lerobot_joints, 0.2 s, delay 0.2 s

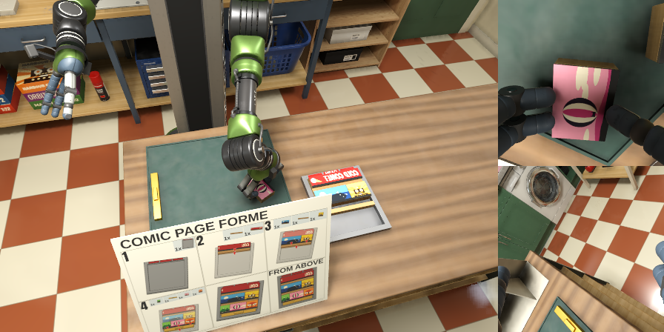R joints 0 -33 125 65 -20 73, 472 -212 256, 81 -18 -56, -51 -69 -51, 126, tips 0 -75 146, 12 74 147, -12 74 147. L joints 0 19 59 -30 -104 -50, 520 273 28, 0 0 -100, -65 76 0, 40, tips 0 29 130, 12 -28 131, -12 -28 131. Torso joints 800. Base. Camera 966 219 794, -56 2 -83, -2 100 4
{"right_j1.pos": 0.4, "right_j2.pos": -32.6, "right_j3.pos": 125.4, "right_j4.pos": 65.5, "right_j5.pos": -20.4, "right_j6.pos": 73.1, "right_grip.pos": 100, "right_thumb_x.pos": 0.0, "right_thumb_y.pos": -74.9, "right_thumb_z.pos": 145.6, "right_index_x.pos": 11.5, "right_index_y.pos": 73.6, "right_index_z.pos": 146.7, "right_middle_x.pos": -11.5, "right_middle_y.pos": 73.6, "right_middle_z.pos": 146.7, "left_j1.pos": -0.1, "left_j2.pos": 19.0, "left_j3.pos": 58.9, "left_j4.pos": -30.1, "left_j5.pos": -104.4, "left_j6.pos": -50.0, "left_grip.pos": 32, "left_thumb_x.pos": 0.0, "left_thumb_y.pos": 28.8, "left_thumb_z.pos": 129.7, "left_index_x.pos": 11.5, "left_index_y.pos": -28.1, "left_index_z.pos": 130.9, "left_middle_x.pos": -11.5, "left_middle_y.pos": -28.2, "left_middle_z.pos": 130.8, "t1.pos": 800.3, "forward.pos": 0.0, "left.pos": 0.0, "turn_left.pos": 0.0}

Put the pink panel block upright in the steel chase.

{"right_j1.pos": 0.4, "right_j2.pos": -32.6, "right_j3.pos": 125.4, "right_j4.pos": 65.5, "right_j5.pos": -20.4, "right_j6.pos": 73.1, "right_grip.pos": 100, "right_thumb_x.pos": 0.0, "right_thumb_y.pos": -74.8, "right_thumb_z.pos": 145.6, "right_index_x.pos": 11.5, "right_index_y.pos": 73.6, "right_index_z.pos": 146.7, "right_middle_x.pos": -11.5, "right_middle_y.pos": 73.6, "right_middle_z.pos": 146.7, "left_j1.pos": 0.0, "left_j2.pos": 18.8, "left_j3.pos": 59.6, "left_j4.pos": -30.2, "left_j5.pos": -104.7, "left_j6.pos": -50.3, "left_grip.pos": 18, "left_thumb_x.pos": 0.0, "left_thumb_y.pos": 21.9, "left_thumb_z.pos": 127.0, "left_index_x.pos": 11.5, "left_index_y.pos": -23.8, "left_index_z.pos": 129.7, "left_middle_x.pos": -11.5, "left_middle_y.pos": -24.1, "left_middle_z.pos": 129.7, "t1.pos": 800.3, "forward.pos": -0.2, "left.pos": -0.2, "turn_left.pos": 0.0}
